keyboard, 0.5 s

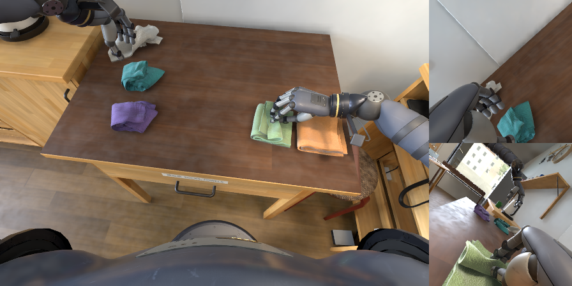R 181 502 348, -55 82 13, -80 -57 21, 4, tips 16 35 124, 25 53 127, 6 55 127, -14 53 123, -29 54 110. L -236 370 483, 2 100 5, -24 5 -97, 46, tips 15 -17 125, 21 -77 125, 4 -78 125, -13 -78 122, -27 -80 109. Base. Head 0 62. Camera 1348, 0 88 47, 100 0 0

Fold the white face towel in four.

R> d7 s2 k3 l10 z43 thumb -2 -26 3 index 1 23 -1 middle -1 20 -1 ring 2 13 -3 little 3 16 -2
